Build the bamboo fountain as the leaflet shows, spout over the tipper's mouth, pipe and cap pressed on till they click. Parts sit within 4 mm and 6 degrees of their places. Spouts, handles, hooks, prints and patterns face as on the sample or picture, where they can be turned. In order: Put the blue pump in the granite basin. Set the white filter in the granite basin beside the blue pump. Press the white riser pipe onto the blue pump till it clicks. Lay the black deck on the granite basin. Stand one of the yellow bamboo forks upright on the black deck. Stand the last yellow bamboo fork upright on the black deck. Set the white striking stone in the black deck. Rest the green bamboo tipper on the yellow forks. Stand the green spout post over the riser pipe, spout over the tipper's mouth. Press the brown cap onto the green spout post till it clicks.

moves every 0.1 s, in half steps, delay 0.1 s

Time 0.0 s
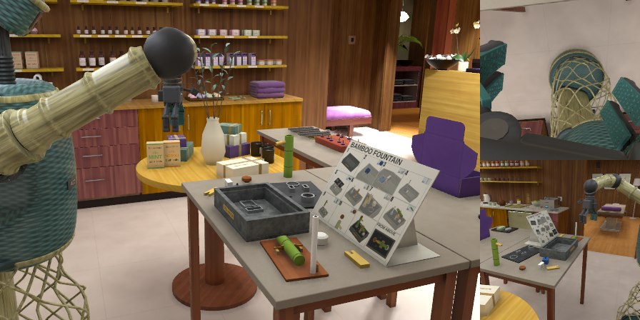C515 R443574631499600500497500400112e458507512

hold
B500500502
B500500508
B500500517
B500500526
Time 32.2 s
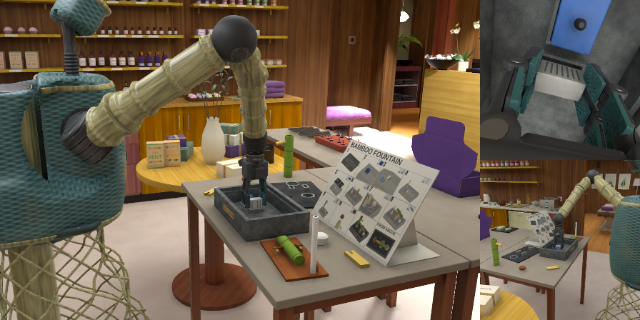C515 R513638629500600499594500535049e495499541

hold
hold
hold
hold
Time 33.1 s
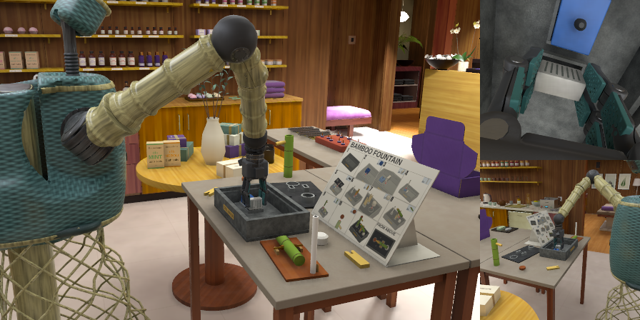C515 R513638629500600499594500535049e495499541

R497500500
R498504501
R498508501
R500510500
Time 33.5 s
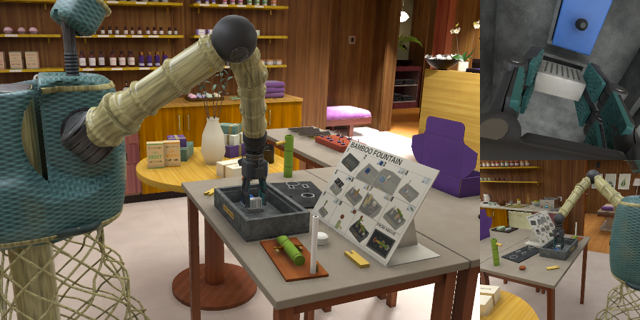C515 R512638629500600499594500535049e495499541

R500500500
hold
hold
hold
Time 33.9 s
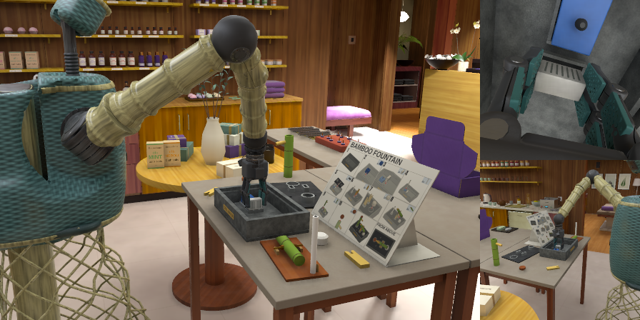C515 R512638629500600499594500535049e495499541

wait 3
R500498500
R500494500
hold
hold
R498502501
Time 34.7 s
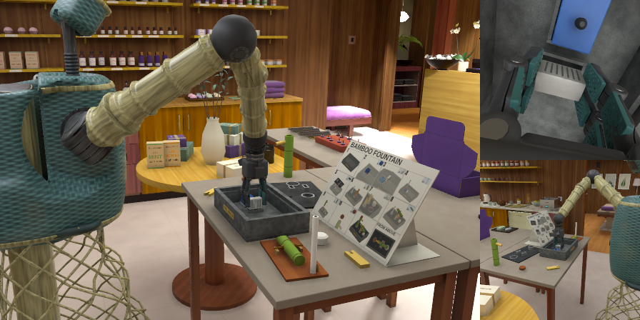C515 R512638628500600499594500535049e495499541

R498506501
R500508500
R500508500
R500500500
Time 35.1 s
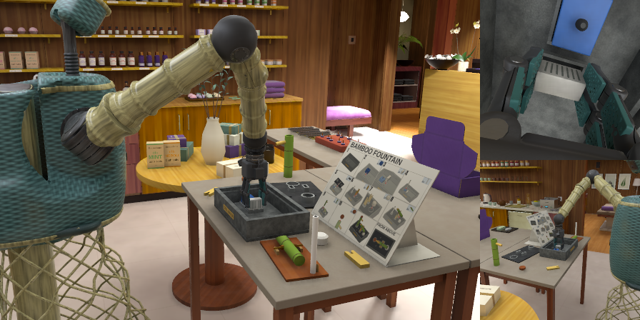C515 R512638629500600499594500535049e495499541

hold
hold
hold
hold
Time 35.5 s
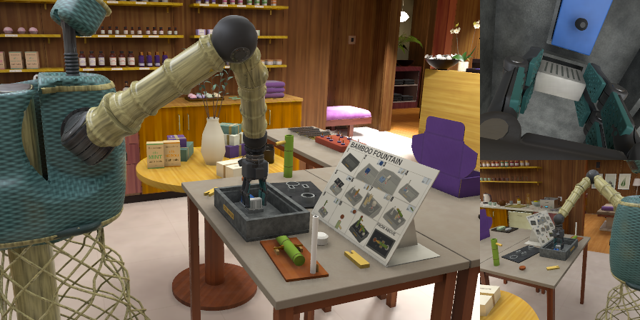C515 R512638628500600499594500535049e495499541

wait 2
R500498500
R500494500
R500494503
R498498507
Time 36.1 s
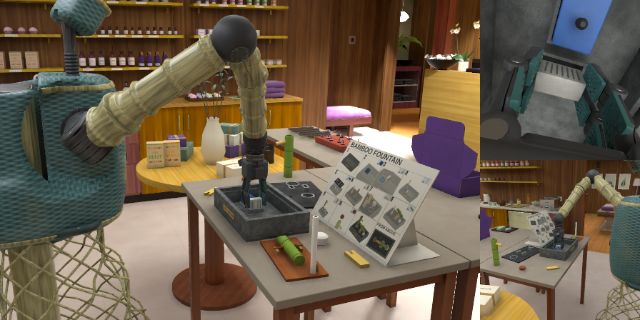C515 R512638628500600499594500535049e495499541

R498502507
R500506503
R500508500
R500510500
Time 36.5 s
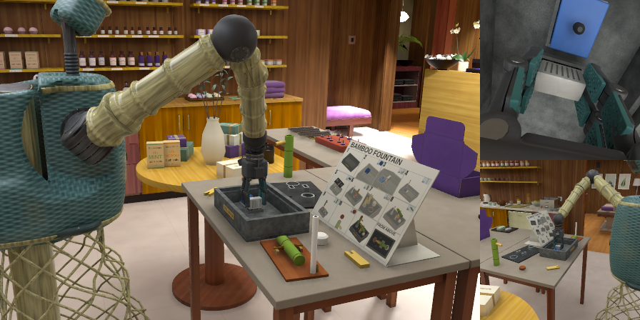C515 R512638629500600499594500535049e496499542

R498508501
R498508501
R500508500
R500508500
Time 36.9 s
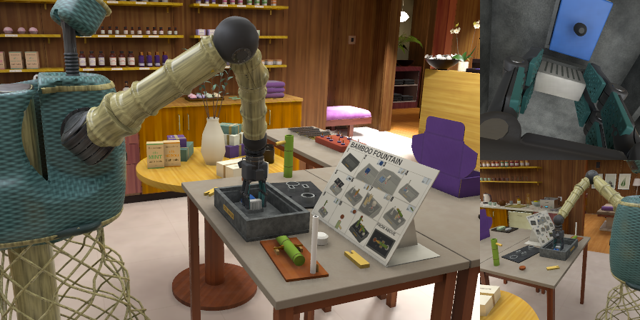C515 R512641629500600499594500535049e496500543

R500506500
hold
hold
R498502501500500500516
hold
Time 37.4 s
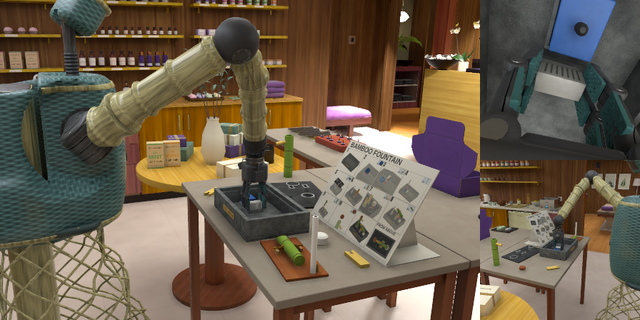C515 R512641629500600499594500535049e497500543

hold
hold
hold
hold
R500478500
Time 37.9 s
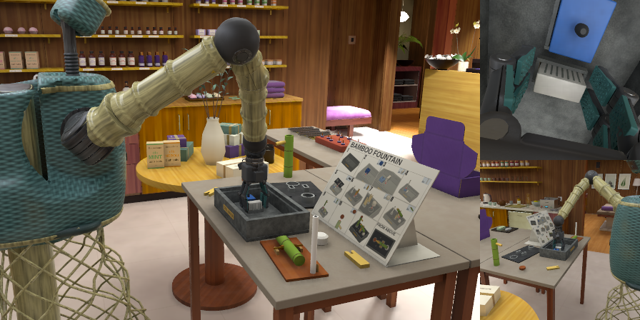C515 R512642629500600499594500535065e497501543

R500456494
R510442465500494500500
R521444432500486500500
R529454413500476500500
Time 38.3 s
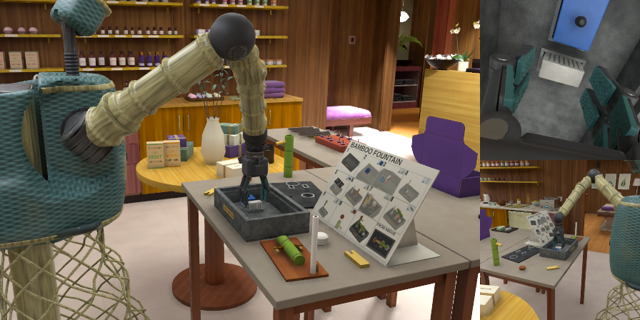C515 R514632624500600499593500538065e490498531

R530464412500468500500
R528470416500462500500
R528472419500460500500
R527474417500460500500e461538407
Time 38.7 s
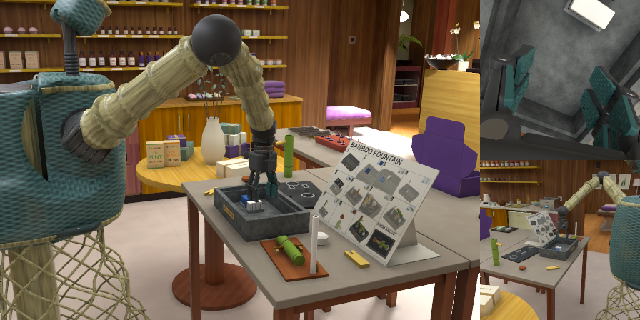C515 R520624606500600501581500559065e482503508

R528476416497462500500e461538413
R528476419497462500500e460540419
R529476420499460498500
R527476420499460498500
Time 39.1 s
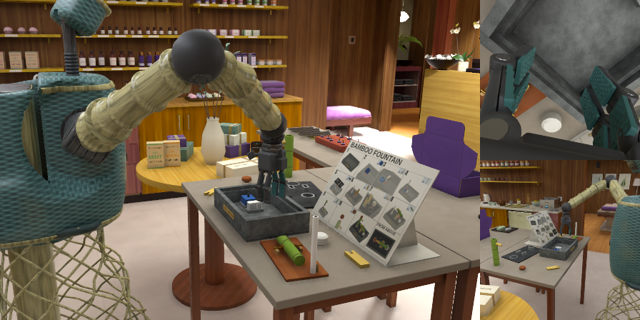C515 R527618585500600501557499582065e472512488

R528474419497462500500
R528474419498462501500
R528474419498460501500
R530476417499460498500
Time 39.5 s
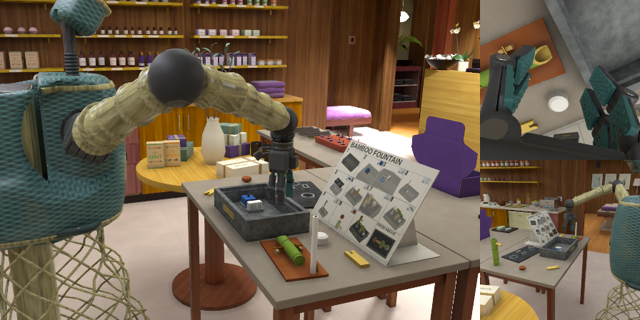C515 R532613570499600501535499594065e463523474

R530474417499460498500e463564447
R528474419497460500500e469594445
R529474420497462500500e476616450
R530476417497462500500e482620460
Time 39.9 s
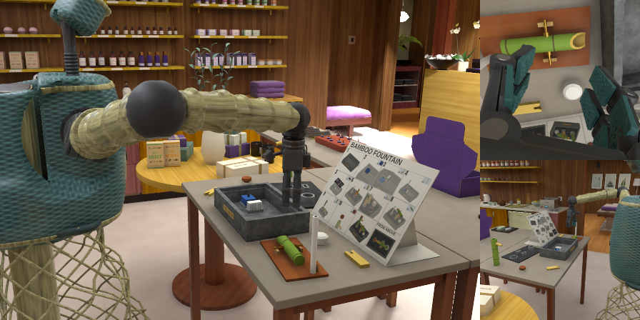C515 R538608552500600501506499600065e456543462

R531476416497460500500e484600472
R528474416497460500500e482578479
R528474419499462498500e483552486
R526474423499464498500
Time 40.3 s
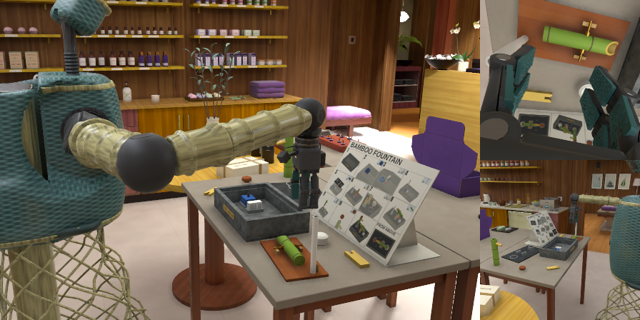C515 R545602532499600502474498596065e452561457

R524474430497466500500
R519480445497472500500
R514484464497480500500
R507490484497490500500
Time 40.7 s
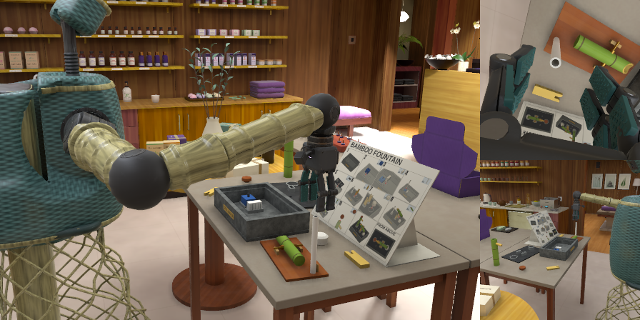C515 R549599520499600502456498590065e450564456

hold
R498498504
hold
R497498505
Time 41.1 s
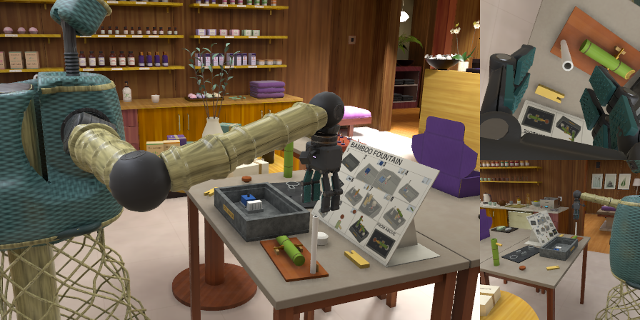C515 R550598518499600501453499588065e450563456

hold
R497498505
R496498508
hold
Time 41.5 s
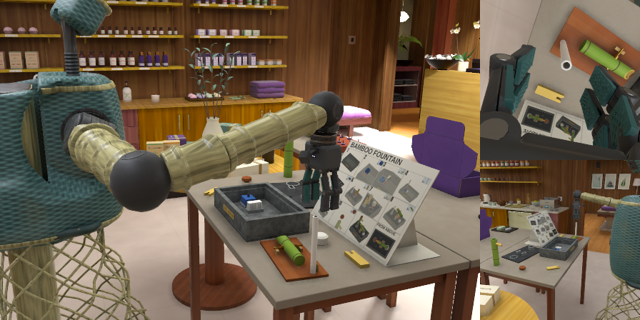C515 R550597519499600500453499588065e450563456

hold
hold
hold
R494514500500500500480
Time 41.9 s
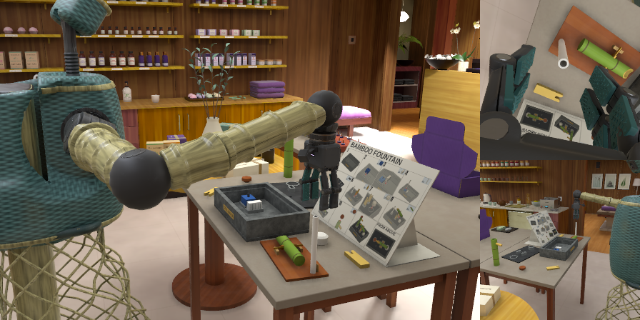C515 R549597520499600500453499588065e450563456

R490530501
R492546499
R494556500
R496556498
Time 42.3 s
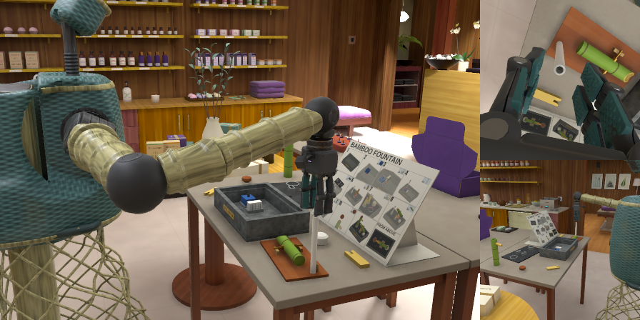C515 R548604520499600500453500588045e448568455

R499548498
R498534501
R498522504
R497508505
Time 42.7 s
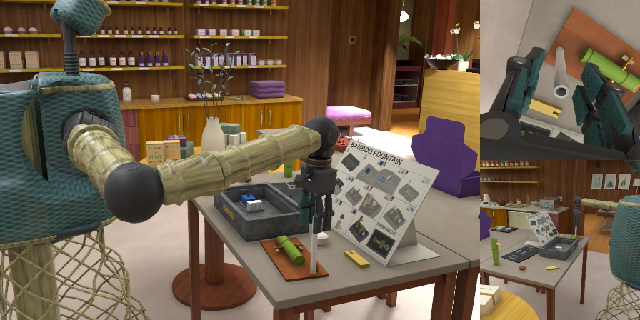C515 R548615519499600500453499588045e447570455

hold
hold
hold
hold
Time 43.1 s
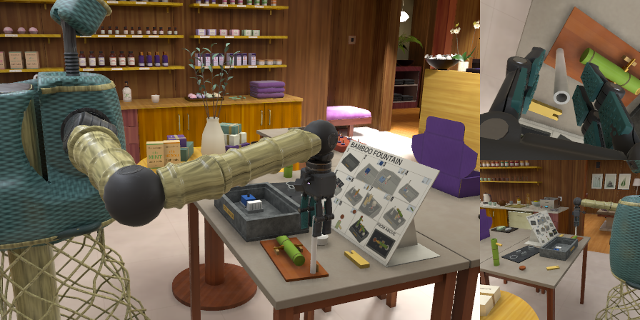C515 R548615519499600500453499588045e448570455

hold
R498498504500500500460
R500500503500500500460
R498500501500500500460
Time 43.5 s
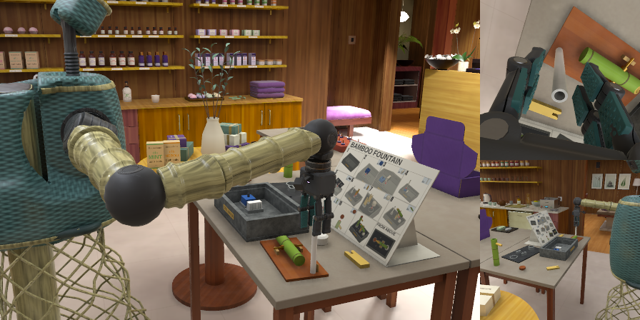C515 R547614520499600500453499588031e448570455

R498502501
R500502500
hold
hold
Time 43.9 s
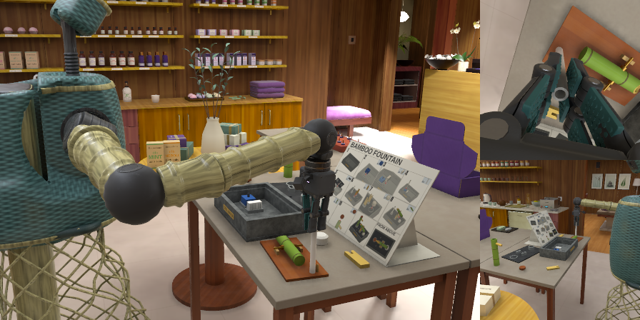C515 R547614520499600500453499588010e448570455

hold
hold
hold
R502502496
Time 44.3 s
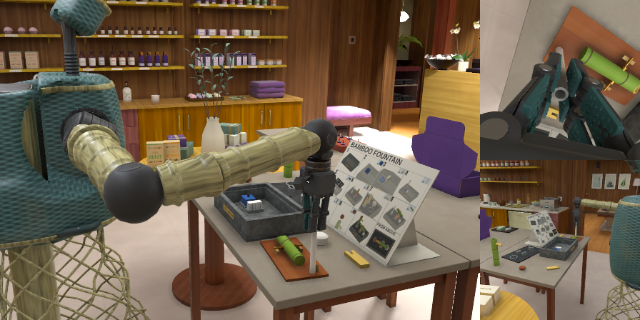C515 R547614520499600500453499588010e447571455

R502504493
hold
R500504497
R500504500
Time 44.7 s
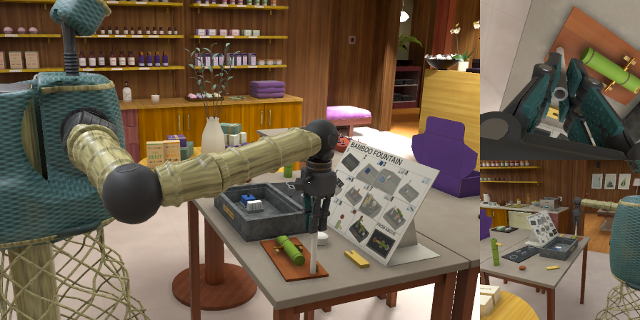C515 R548614519499600501453499588010e447571454

hold
R498502501
R498488501
R500468503
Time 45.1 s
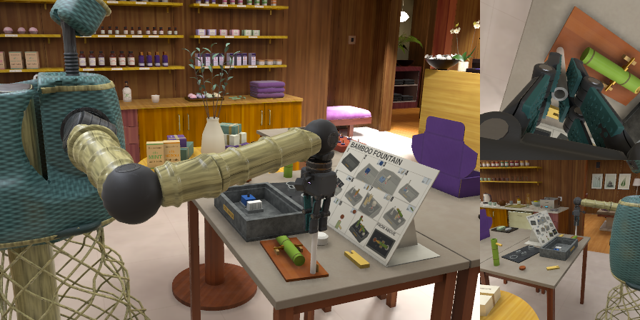C515 R548613518499600501453499588010e447571454

R496440514
R487422532500502500500
R476430562500504500500
R468448590500508500500
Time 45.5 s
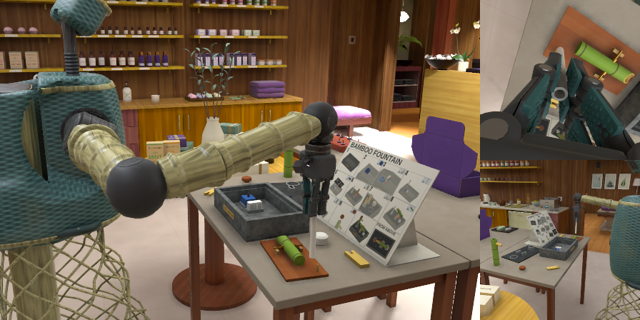C515 R546601524499600501455499589010e450565456

R466466605498512501500
R462476610500514500500e528454521
R461482612500516500500e529462522
R462490610500516500500e528458524
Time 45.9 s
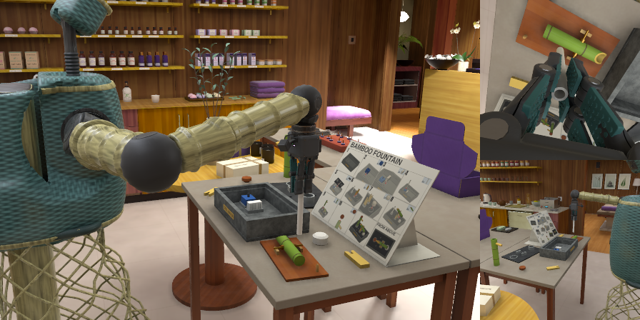C515 R538595549500600500465500594010e457551461

R465492608500516500500
R466494605503516500500
R466494602503518500500
R468496598503518500500
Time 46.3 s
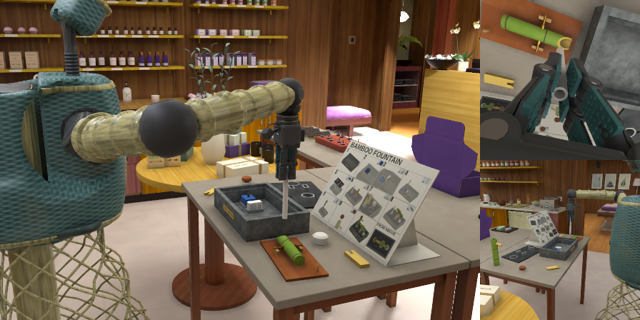C515 R530593573500600499477501597010e465537470

R469498594503516500500
R471500593503516500500
R469496597503516500500
R464492606501516502500e542440572
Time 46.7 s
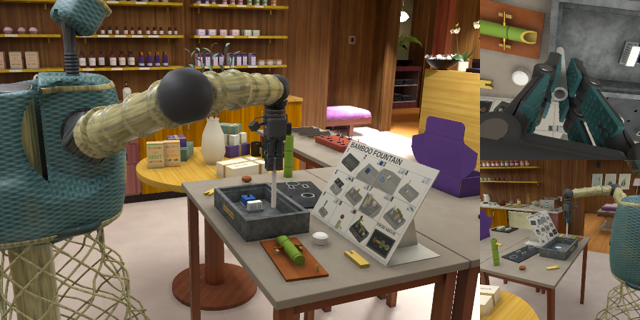C515 R524592590500600500487500599010e473523482

R463490608501516502500e542446575
R467492606502516499500
R469494602503516500500
R467498601503516500500
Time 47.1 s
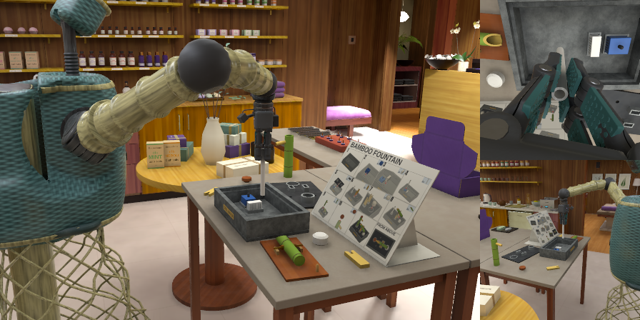C515 R516591613500600499499501600010e481511500

R467500604503516500500
R466504605500516500500
R470514591500516500500e531470589
R478524573503512500500
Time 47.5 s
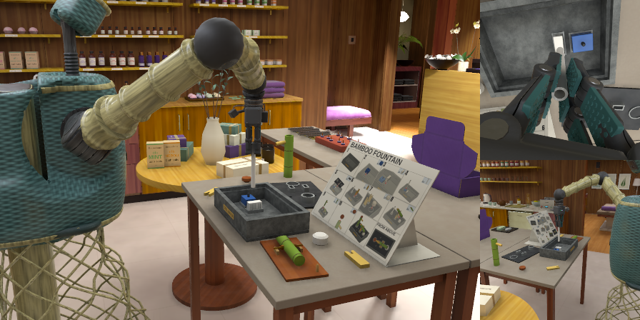C515 R509592634500600498510501599010e488501520

R486528548503510500500
R492526528
R494522515502504499500
R498518507500504500500
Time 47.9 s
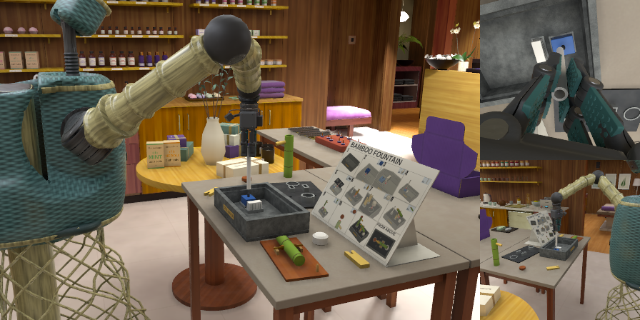C515 R507597641500600499515500599010e491500529

hold
hold
hold
hold
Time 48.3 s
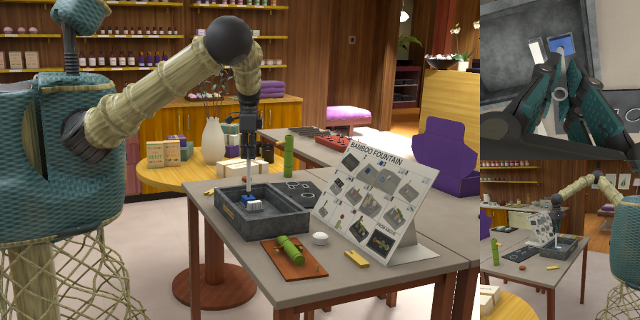C515 R507599642500600499516501599010e492500529

hold
hold
R498500501
hold
R500498503
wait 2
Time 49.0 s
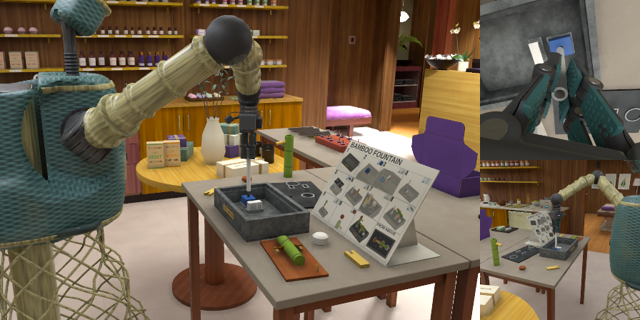C515 R507598642500600499516501599010e492500529

R498500501
R500504503
R500508503
R500510503
R498510501
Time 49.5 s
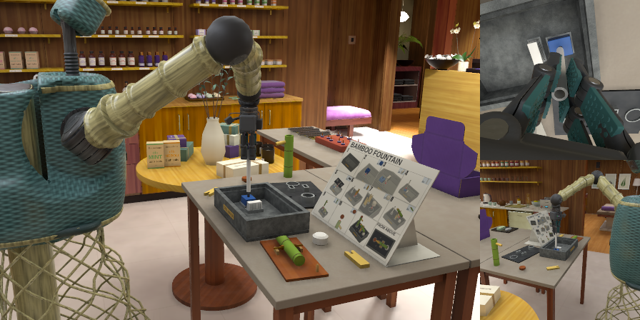C515 R507600642500600499516501599010e492500530

R498510501
R498510501
R498510501
R498510501
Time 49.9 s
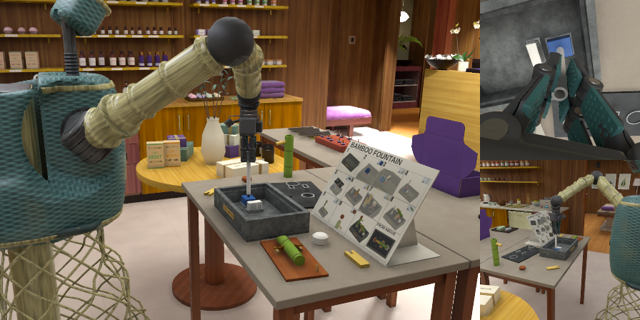C515 R507602642500600499516501599010e493501531

R500508500
R500510500
R500510500
R498510501
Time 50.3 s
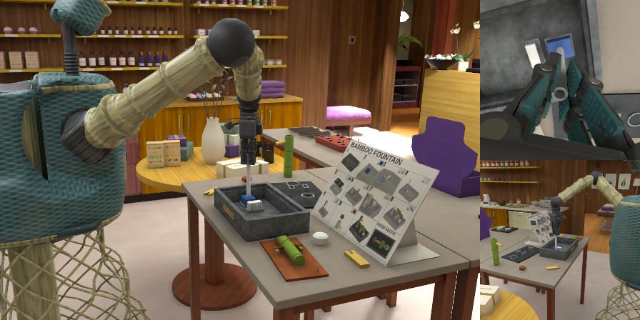C515 R507605642500600499516501599010e494502531

R498500501
hold
hold
R500500500
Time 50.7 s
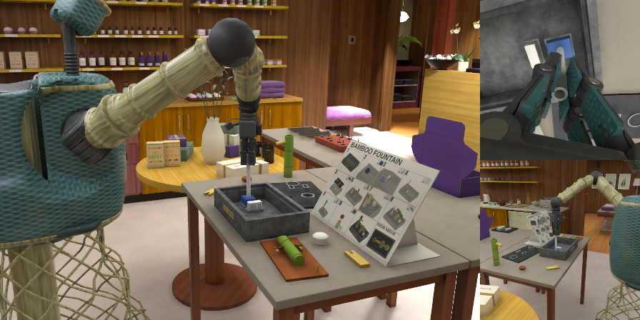C515 R507605642500600499516501599010e494502531

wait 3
R500504500
R500508500
R500514500
R501518502
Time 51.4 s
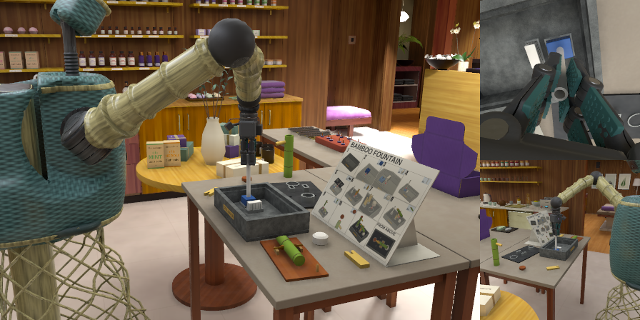C515 R507605642500600499516501599010e494502532

R500522500
R500526500
R500526500501500502500
hold
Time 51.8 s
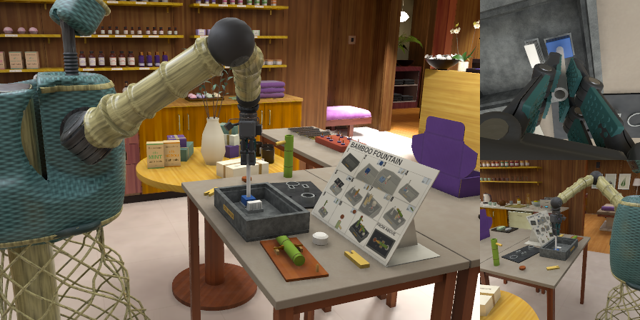C515 R507605643501600499516501599010e494501532

hold
R500530500
R499534498
R500538497
R500540497
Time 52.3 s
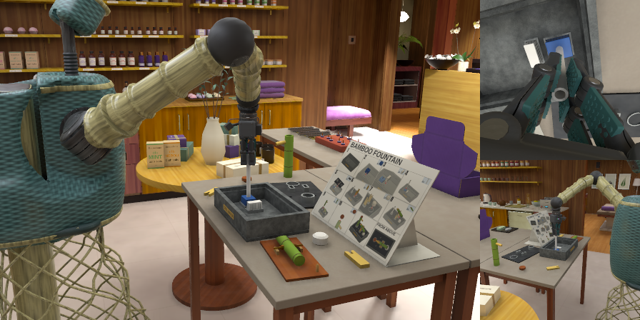C515 R507605643501600500516500599010e494501532

R500542500
R500546500
hold
hold
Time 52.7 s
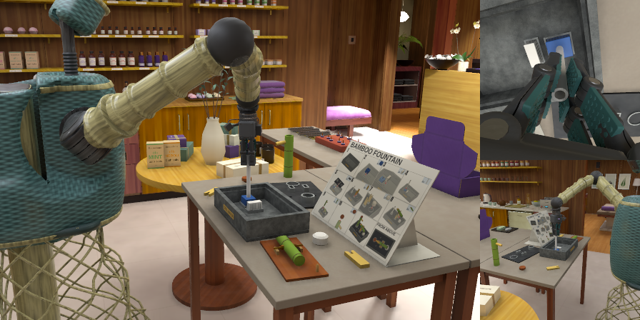C515 R507605643502600500517500599010e494501532

R500534500
R499524498
R499512498
R498502501
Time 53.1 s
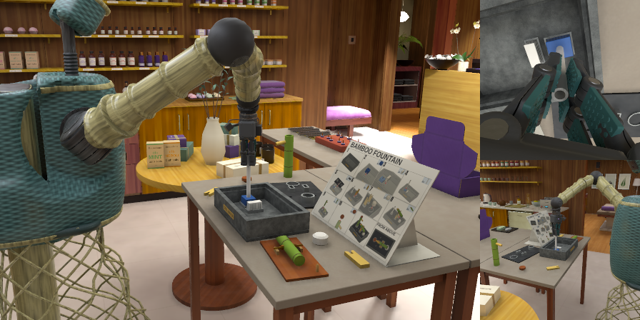C515 R507605642500600500516500599009e494502532

R498500501
hold
hold
R498500501500500500521
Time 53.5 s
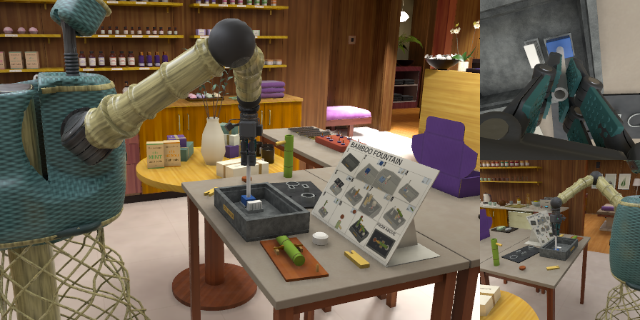C515 R507605643500600500516500599009e494502532

hold
hold
R499504498
hold
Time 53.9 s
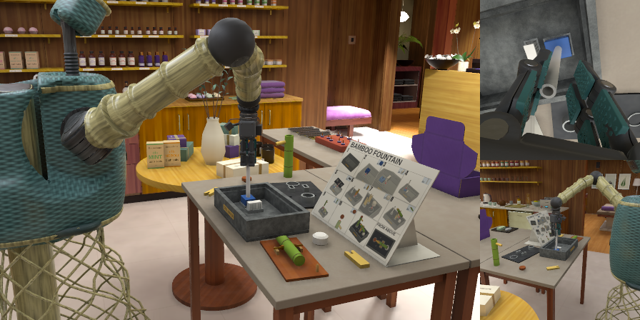C515 R507605643500600500516500599030e493501532

hold
hold
R500504500500508500500
R503506500500522500500
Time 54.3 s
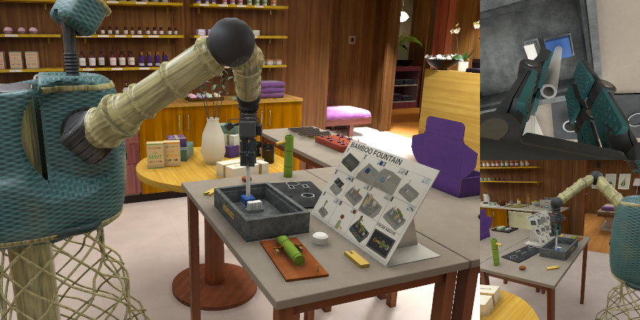C515 R507605643500600500519500598030e493501532

R504506502501532502500
R504508502501536502500
R504508502500536500500
R503510500500536500500
